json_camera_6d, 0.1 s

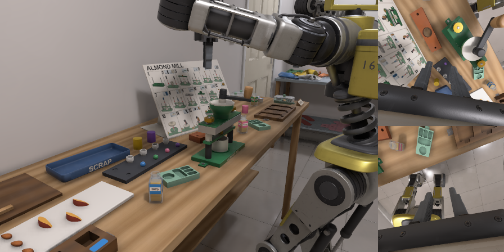R 422 -240 1081, -1 95 31, 64 -23 73, 34. L 61 -206 938, -1 95 30, 10 30 -95, 36. Base. Camera 1193, 0 -95 -31
{"right": {"position": [0.422, -0.240, 1.081], "rotation": [-0.768, -0.201, 0.608, 0.640, -0.234, 0.732], "gripper": 0.034}, "left": {"position": [0.061, -0.206, 0.938], "rotation": [0.995, -0.025, 0.099, 0.102, 0.303, -0.948], "gripper": 0.036}, "base": [0.000, 0.000, 0.000]}

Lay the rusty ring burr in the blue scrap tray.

{"right": {"position": [0.422, -0.240, 1.081], "rotation": [-0.768, -0.201, 0.608, 0.640, -0.233, 0.732], "gripper": 0.034}, "left": {"position": [0.065, -0.194, 0.949], "rotation": [0.988, -0.041, 0.148, 0.154, 0.301, -0.941], "gripper": 0.047}, "base": [0.000, 0.000, 0.000]}
